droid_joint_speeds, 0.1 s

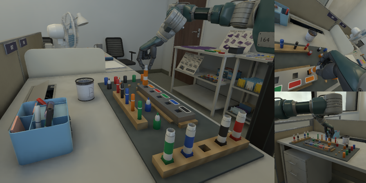R joints 100 64 -109 122 -129 85 -79, 503 -265 140, 0 0 -100, 79 -61 0, 10, tips 15 37 125, 22 63 125, 4 62 124, -10 40 66, -22 39 59. Torso joints 622. Base. Camera 840 393 304, -38 -85 -36, -92 40 3

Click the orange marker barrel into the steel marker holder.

[-0.03, -0.02, -0.01, -0.03, -0.03, -0.03, 0.02, 1.00, 0.000, 0.000, 0.000, 0.000, 0.000, 0.000, 0.000, 0.000, 0.000, 0.000, 0.000, 0.000, 0.000, 0.000, 0.000, 0.000, 0.000, 0.000, 0.00]
